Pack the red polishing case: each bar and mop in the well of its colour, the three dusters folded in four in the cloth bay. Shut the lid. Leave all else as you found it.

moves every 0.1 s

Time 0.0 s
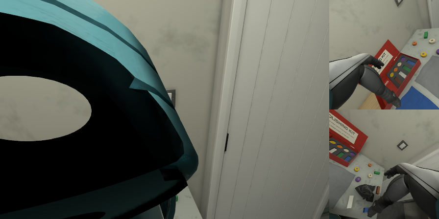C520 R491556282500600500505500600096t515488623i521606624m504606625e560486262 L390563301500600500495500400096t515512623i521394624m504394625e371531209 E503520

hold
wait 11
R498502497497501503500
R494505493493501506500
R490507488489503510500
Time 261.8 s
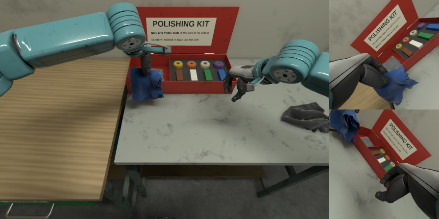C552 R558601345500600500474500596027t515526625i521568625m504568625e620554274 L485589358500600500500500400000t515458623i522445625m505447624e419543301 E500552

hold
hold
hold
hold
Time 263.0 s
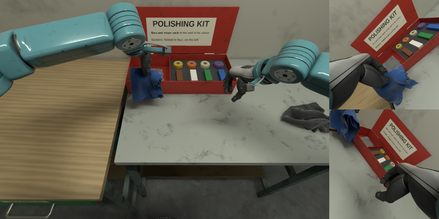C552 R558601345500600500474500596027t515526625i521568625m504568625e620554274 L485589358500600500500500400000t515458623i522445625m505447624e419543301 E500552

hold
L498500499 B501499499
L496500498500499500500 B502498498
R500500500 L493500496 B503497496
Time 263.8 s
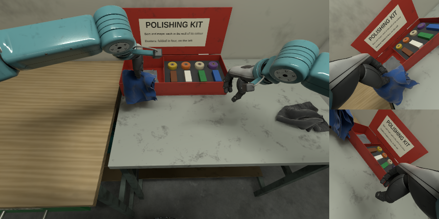C552 R558601345500600500474500596027t515526625i521568625m504568625e620554274 L478588354500600500503500400000t515458623i522445625m505447624e412542298 E500552

L481500489499498500500 B508491490
L478500488500497500500 B509491488
L476500487500497500500 B510490487
L475500486500497500500 B511489487
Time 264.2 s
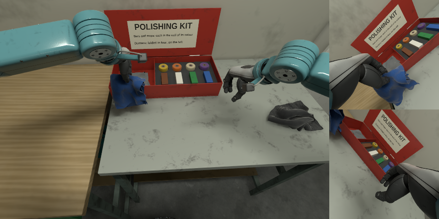C552 R558601345500600500474500596027t515526625i521568625m504568625e619554274 L469589349500600500507500400000t515458623i522445625m505447624e403543293 E500552

L475500485499497500500 B511489486
L474500485499497501500 B511489486
L473500483500497501500e478496484 B511488486
L474500483500497500500 B511488486
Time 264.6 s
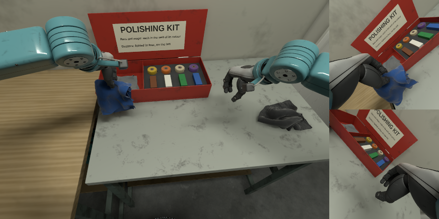C552 R558601345500600500474500596027t515526625i521568625m504568625e619554274 L458589342500600500511500401000t515458623i522445625m505447624e394543287 E500552

L475500483500497500500 B511488485
L475500483499497500500 B511489486
L475500484499497500500 B510489486
L477500484500497500500 B510490487
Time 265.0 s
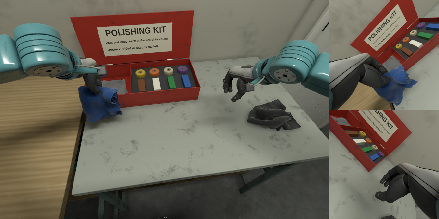C552 R558601345500600500474500596027t515526625i521568625m504568625e619554274 L447589336500600500515500401000t515458623i522445625m505447624e385543279 E500552

L479500484500497500500 B510490488
L480500485500497500500 B509491489
L482500487 B508491490
L484500488499498500500 B507492491
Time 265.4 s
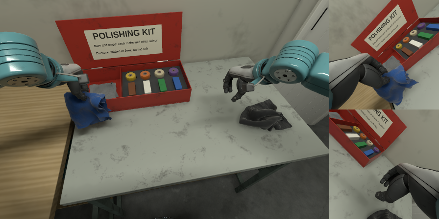C552 R558601345500600500474500596027t515526625i521568625m504568625e620554274 L440589330500600500519500402000t515458623i522445625m505447624e378543271 E500552

L487500490499498500500 B506494492
L489500492 B505495493
L491500493500499500500 B504496495
L494500495 B502497497
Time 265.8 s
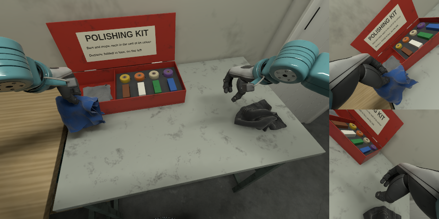C552 R558601345500600500474500596027t515526625i521568625m504568625e620554274 L435589326500600500521500402000t515458623i522445625m505447624e376542266 E500552

hold
L498500499
hold
L500500500
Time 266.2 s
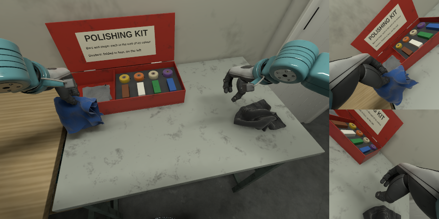C552 R558601345500600500474500596027t515526625i521568625m504568625e620554274 L435589326500600500521500402000t515458623i522445625m505447624e375542266 E500552

hold
hold
hold
hold
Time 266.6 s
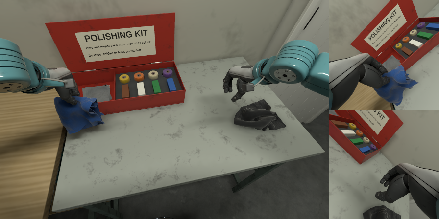C552 R558601345500600500474500596027t515526625i521568625m504568625e620554274 L435589326500600500521500402000t515458623i522445625m505447624e375542266 E500552

hold
E505499
E526496
E553492
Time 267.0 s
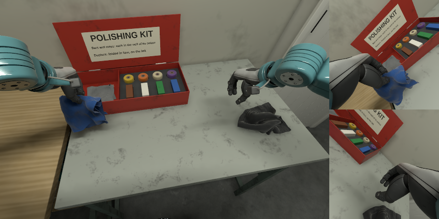C551 R564601341500600500479500598027t515526625i521568625m504568625e622554267 L440589329500600500515500401000t515458623i522445625m505447624e377542273 E503551

E573489
E572490
E550493
hold
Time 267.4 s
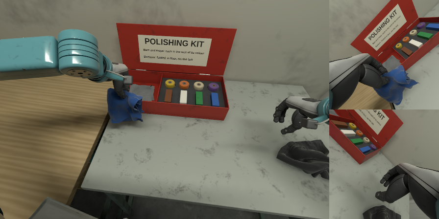C549 R592602319500600500507500600027t515526625i521568625m504568625e628555232 L470590342500600500488500401000t515458623i522445625m505447624e394543304 E519549

hold
hold
hold
hold
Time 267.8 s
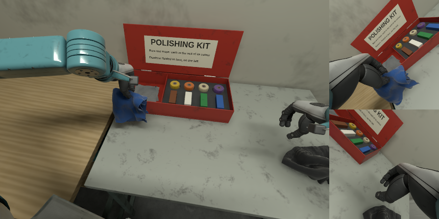C549 R594602318500600500508500600027t515526625i521568625m504568625e628555230 L472590342500600500486500401000t515458623i522445625m505447624e395543306 E520549

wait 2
L500501502
L501501505
L502503510
L503504513
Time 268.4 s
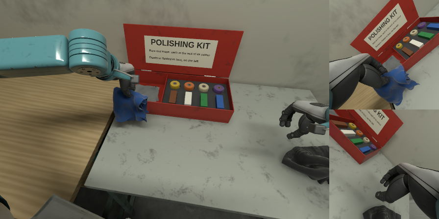C549 R594602318500600500508500600027t515526625i521568625m504568625e628555230 L472590344500600500486500401000t515458623i522445625m505447624e396544307 E520549

L502505515
L502506516
L502507516
L503508515501500500500
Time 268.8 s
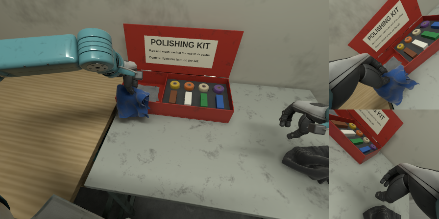C549 R594602318500600500508500600027t515526625i521568625m504568625e628555230 L473593351500600499486499401000t515458623i522445625m505447624e398545308 E520549

L503508513
L502509512
L501509513
L502509513
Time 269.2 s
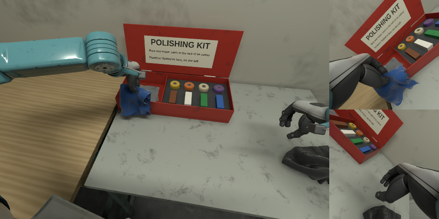C549 R594602318500600500508500600027t515526625i521568625m504568625e628555230 L474596356500600500486500401000t515458623i522445625m505447624e400547310 E520549

L502509512
L502510512
L501509512
L502508513
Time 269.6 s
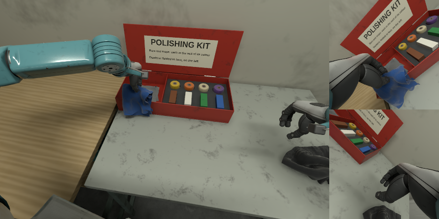C549 R594602318500600500508500600027t515526625i521568625m504568625e628555230 L475600361500600500486500401000t515458623i522445625m505447624e402548311 E520549

L502508513
L502508513
L502508513
L502507514e506498504
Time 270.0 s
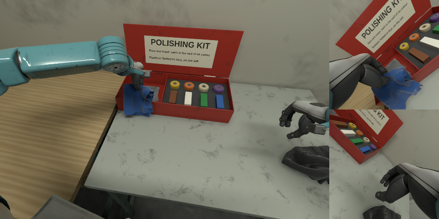C549 R594602318500600500508500600027t515526625i521568625m504568625e628555230 L476604367500600500486500401000t515458623i522445625m505447624e405550312 E520549

L502506514e507499504
L502505514
L502506514
L502507514
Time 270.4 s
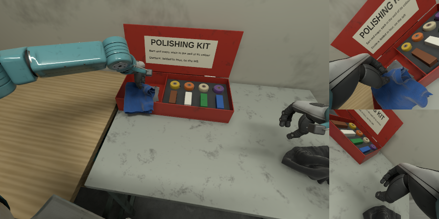C549 R594602318500600500508500600027t515526625i521568625m504568625e628555230 L477606373500600500486500401000t515458623i522445625m505447624e408550314 E520549

L502507514
L502506514
L503505514
L502505513
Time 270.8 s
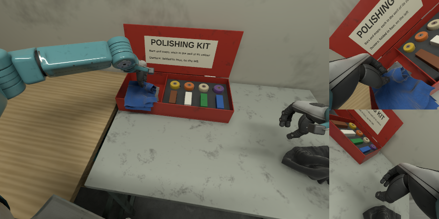C549 R594602318500600500508500600027t515526625i521568625m504568625e628555230 L477609378500600500486500401000t515458623i522445625m505447624e412552316 E520549

L502504510
L501503506
hold
hold
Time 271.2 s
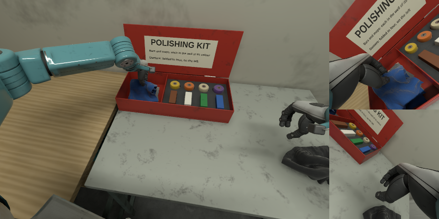C549 R594602318500600500508500600027t515526625i521568625m504568625e628555230 L478610382500600500486500401000t515458623i522445625m505447624e414552317 E520549

L500500500
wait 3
L500501502
L500502503
L501505505
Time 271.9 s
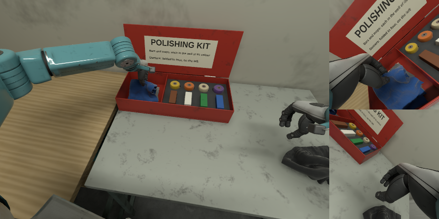C549 R594602318500600500508500600027t515526625i521568625m504568625e628555230 L478611382500600500486500401000t515458623i522445625m505447624e414553317 E520549

L501507507501500500500
L501508509502500500500
L501507510
L502507510502500500500
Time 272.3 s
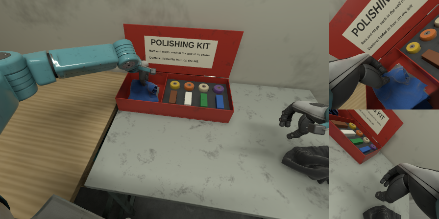C549 R594602318500600500508500600027t515526625i521568625m504568625e628555230 L478614386500600502486502401000t515458623i522445625m505447624e416554317 E520549

L502508510
L501509510502500500500
L501509509502500499500
L501508508502500499500
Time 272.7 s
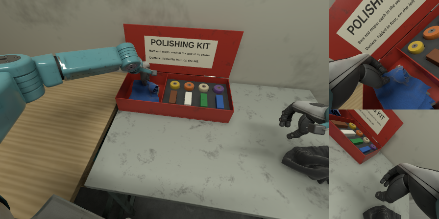C549 R594602318500600500508500600027t515526625i521568625m504568625e628555230 L479617390500600504486504401000t515458623i522445625m505447624e419556318 E520549

L501507508502500500500
L501508508502500500500
L502508507502500500500
L501508507502500500500
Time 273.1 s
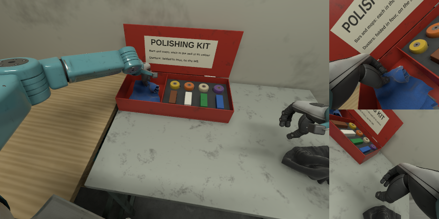C549 R594602318500600500508500600027t515526625i521568625m504568625e628555230 L480621393501600507486507401000t515458623i522445625m505447624e422558318 E520549

L501508506502500500500
L501508506502500499500
L501508506502500499500
L500506505e503500501
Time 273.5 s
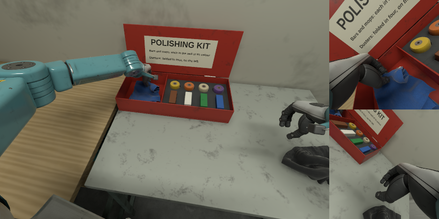C549 R594602318500600500508500600027t515526625i521568625m504568625e628555230 L480624396502600509486510401000t515458623i522445625m505447624e424560318 E520549

L500504502501500500500
hold
hold
L500500500
hold
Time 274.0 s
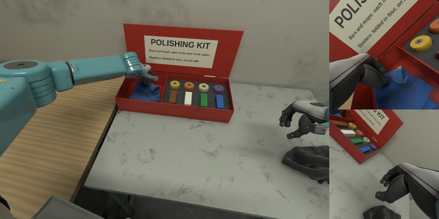C549 R594602318500600500508500600027t515526625i521568625m504568625e628555229 L480625396502599510486510402000t515458623i522445625m505447624e424560319 E520549

hold
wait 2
L500500500501500500500t501489496i499510496m500503499
Lt500499499i499502498m500498500
L500500500501500500500t500508501i499496500m500494501
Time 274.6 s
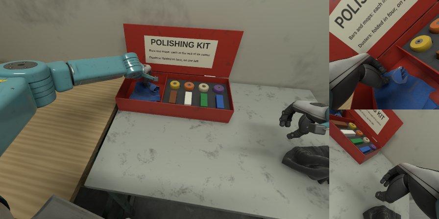C549 R594602318500600500508500600027t515526625i521568625m504568625e628555230 L480625396502599511486511402000t515458623i521444625m505446624e424560319 E520549

L500500500501500500500i499497500m500495501
L500500500502500500500t500512502i500493501m499492501
Lt500505501i500496501m500496501
L500500500501500499500t500506500i500495500m500495500
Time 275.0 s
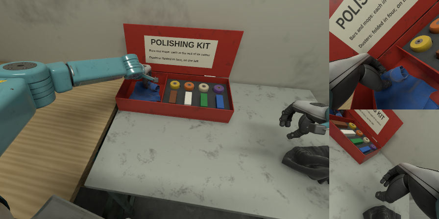C549 R594602318500600500508500600027t515526625i521568625m504568625e628555230 L480624397502599513486513402015t515468625i521438626m504438626e424560318 E520549

L500500500501500499500t500501500i500498500m500498500
L500500500501500500500t500504500i500495500m500496500
L500500500501500500500t500502500i500498500m500498500
L500500500501500500500t500504500i500497500m500497500
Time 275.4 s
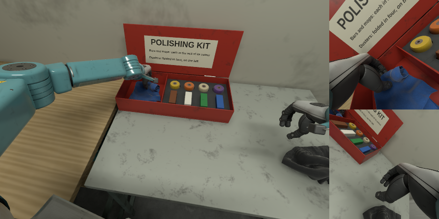C549 R594602318500600500508500600027t515526625i521568625m504568625e628555230 L480625397502599515486515402022t515472624i521435625m504435625e423561318 E520549

L499500500501500500500i500498500m500498500
hold
hold
hold
L500497500
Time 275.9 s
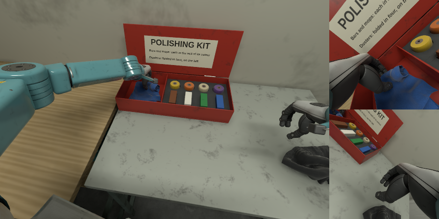C549 R594602318500600500508500600027t515526625i521568625m504568625e628555229 L480624397502599515486515402026t515474624i521433626m504433626e423561318 E520549

L500494500
L500489500499500500500
L500485499498500500500
L500482498497500500500
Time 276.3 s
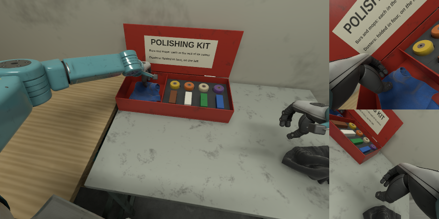C549 R594602318500600500508500600027t515526625i521568625m504568625e628555229 L480620396502599514486514402026t515474624i521433626m504433626e422559318 E520549

L499481497
L498479494497500501500
L496477491496500501500
L495476488496500501500
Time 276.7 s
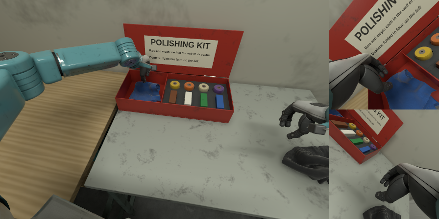C549 R594602318500600500508500600027t515526625i521568625m504568625e628555229 L479611393501600509486509401026t515474624i521433626m504433626e419555318 E520549

L494477487496500501500
L495477487496500500500e489485498
L495479488497500500500
L496484491498500501500
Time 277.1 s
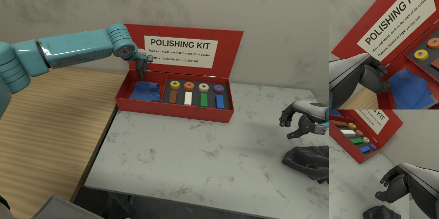C549 R594602318500600500508500600027t515526625i521568625m504568625e628555230 L477602388501600505486505401026t515474624i521433626m504433626e414549317 E520549

L497490494498500501500
hold
L500498500
hold
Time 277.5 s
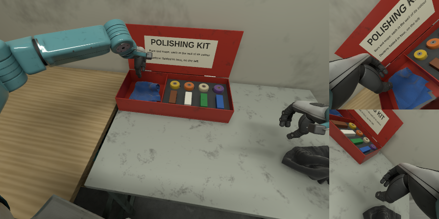C549 R594602318500600500508500600027t515526625i521568625m504568625e628555230 L476600387500600503486503401026t515474624i521433626m504433626e413548317 E520549

hold
hold
L499500495500502500500m500499500
L498499488500504500500t500502500i500498500m500498500
L495499479499508500500
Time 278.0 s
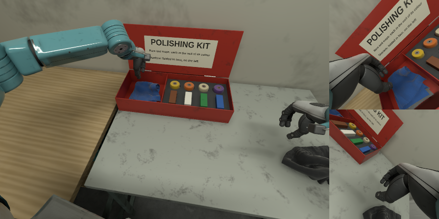C549 R594602318500600500508500600027t515526625i521568625m504568625e628555230 L476599384500600503482503402028t515475624i521432626m504432626e411548316 E520549

L494498471499511500500t500502500m500498500
L493498466499512500500t500502500i500498500m500498500
L493497464499513500500t500502500m500498500
L493497464498514500500t500503500i500497500m500497500
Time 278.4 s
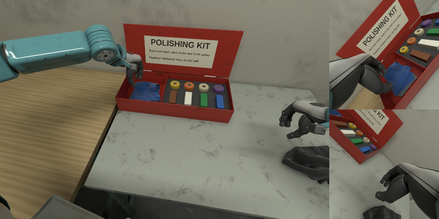C549 R594602318500600500508500600027t515526625i521568625m504568625e628555230 L473598370501600503464503407032t515477624i521430626m504429626e401547310 E520549

L493498464498513501500i500498500m500498500
L493498465498513501500t500503500i500497500m500497500
L493498467498512500500
L495498475499509500500t500502500i500498500e485493487
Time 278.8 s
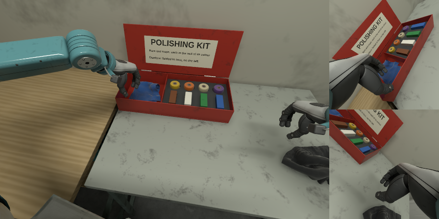C549 R594602318500600500508500600027t515526625i521568625m504568625e628555230 L470598357500600501450501413038t515479624i521427626m504426626e392546303 E520549

L497499484499506500500
L499499493
hold
L500500500500500500500
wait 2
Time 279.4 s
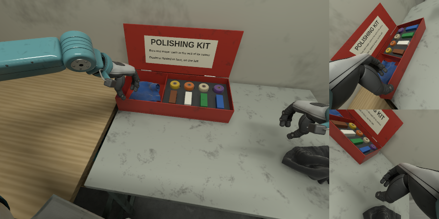C549 R594602318500600500508500600027t515526625i521568625m504568625e628555229 L470597352500600500445500416039t515480624i521426626m504426626e390544301 E520549

B500498501
B500491503
B500481505
B501471508
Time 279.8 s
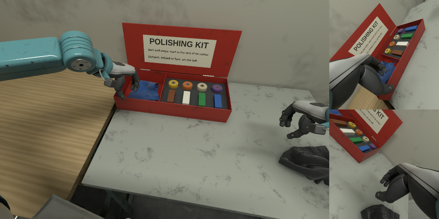C549 R594602317500600500509500600027t515526625i521568625m504568625e627555229 L470597352500600500445500416039t515480624i521426626m504426626e389544302 E520549

B501461512
B502453514
B502446516
B502441518
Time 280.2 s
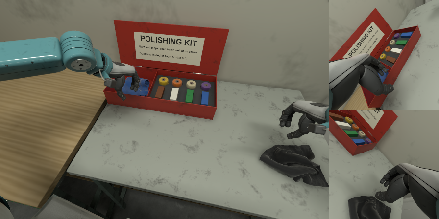C549 R594602317500600500509500600027t515526625i521568625m504568625e625555230 L470597352500600500445500416039t515480624i521426626m504426626e388544303 E520549

B502437519
B503434520
L500500500 B503432520
B503433520
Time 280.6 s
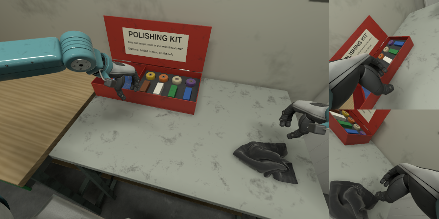C549 R594602317500600500508500600027t515526625i521568625m504568625e625555230 L469597352500600500445500416039t515480624i521426626m504426626e387544303 E520549

B502435520
B502438519
B502442517
B502448515
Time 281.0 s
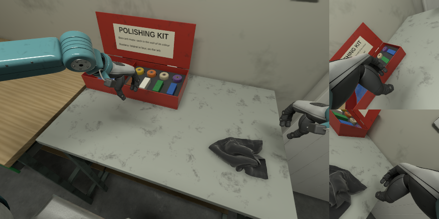C549 R594602318500600500508500600027t515526625i521568625m504568625e625555230 L469597352500600500445500416039t515480624i521426626m504426626e387544302 E520549

B501456513
B501465511
B501474508
B501483505
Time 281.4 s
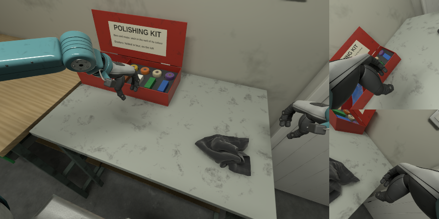C549 R594602318500600500508500600027t515526625i521568625m504568625e627555230 L469597352500600500445500416039t515480624i521426626m504426626e389544301 E520549

B500492502
hold
hold
hold
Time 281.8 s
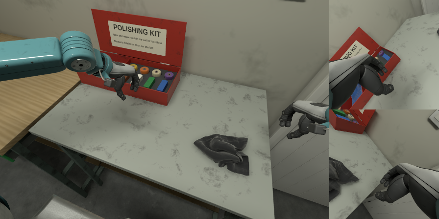C549 R594602317500600500508500600027t515526625i521568625m504568625e628555229 L470597352500600500445500416039t515480624i521426626m504426626e390544301 E520549

hold
hold
hold
E498500
E483502
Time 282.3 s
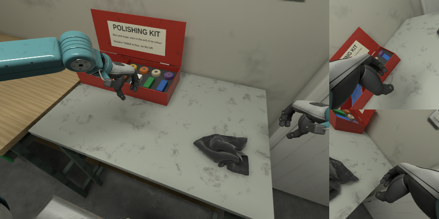C549 R593602318500600500508500600027t515526625i521568625m504568625e628555230 L469597352500600500446500416039t515480624i521426626m504426626e389544300 E520549

E457506
E433510
E425511
E440509
